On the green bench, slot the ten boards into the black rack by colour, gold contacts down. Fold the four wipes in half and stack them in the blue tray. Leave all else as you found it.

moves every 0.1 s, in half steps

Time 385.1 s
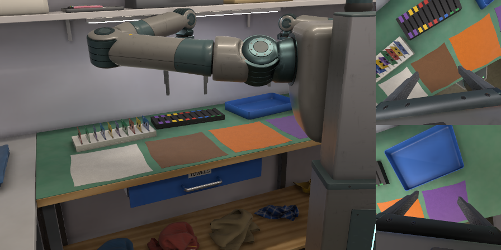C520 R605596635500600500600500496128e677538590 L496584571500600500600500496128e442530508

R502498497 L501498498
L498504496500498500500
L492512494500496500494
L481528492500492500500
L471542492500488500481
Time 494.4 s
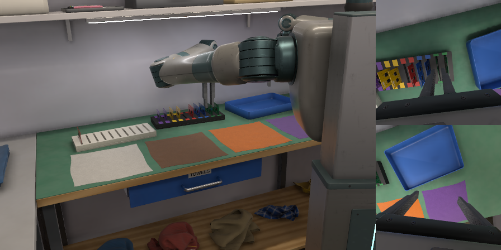C520 R605596635500600500600500496128e677538590 L520619642500600500595500531020e479562568

L501460498
L501446496
L495440494
L486446488
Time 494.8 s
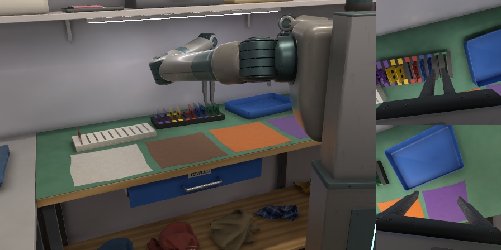C520 R605596635500600500600500496128e677538590 L520612642500600500595500531020e478559568

L474458482
L459472474
L439482465
L423492456
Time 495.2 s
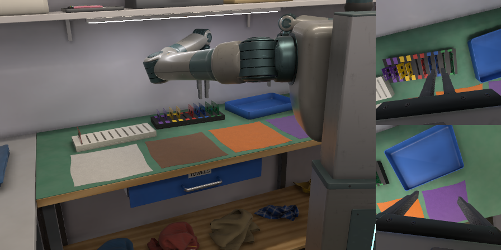C520 R605596635500600500600500496128e676538590 L512607638500600500595500531020e474556565

L406496447499498502500
L394498439
L388498434500496500500e431484420
L384496432500496500500e433482417
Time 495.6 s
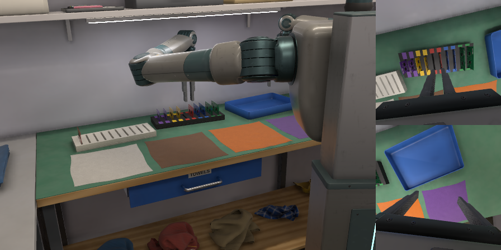C520 R605596635500600500600500496128e677538590 L495607628500600500595500532020e463555553

L381496432500496500500
L383496433500496500500
L383498433500496500500
L383498433
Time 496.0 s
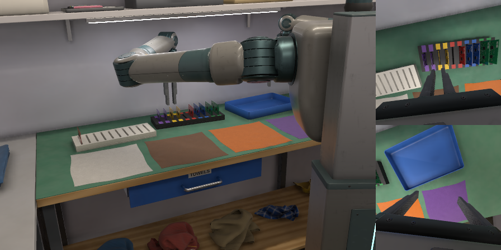C520 R605596635500600500600500496128e677538590 L476607618500600501594500534020e453552538

L383496433499496502500
L384496432499496502500
L384496432499496502500
L381496432500496500500
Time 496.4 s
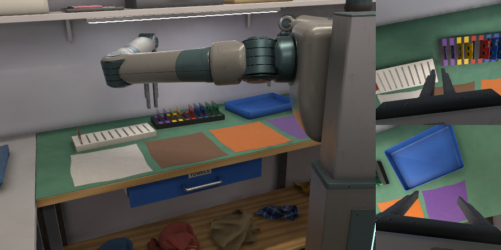C520 R605596635500600500600500496128e677538590 L457607607500600500593500536020e446549524

L381498432500496500500
L381496432500496500500
L383498433500496500500
L383496433500496500500
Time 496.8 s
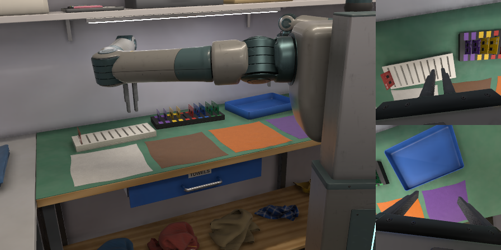C520 R605596635500600500600500496128e677538590 L437607596501600500592499538020e442546512

L384496432499496502500
L383496433501496503500
L383496433501496503500
L383496433501496503500
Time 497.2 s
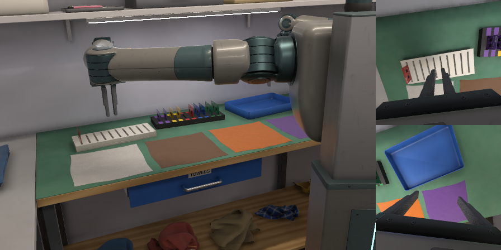C520 R605596635500600500600500496128e677538590 L418607586500600500592500540020e440542504

L384498432500496500500
L385498435500496500500
L394500439
L408502446501498503500
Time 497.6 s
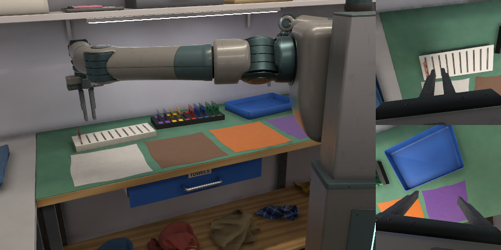C520 R605596635500600500600500496128e677538590 L401608577501600500591499542020e440541500

L430510456
L450518467
L468522480
L484520489
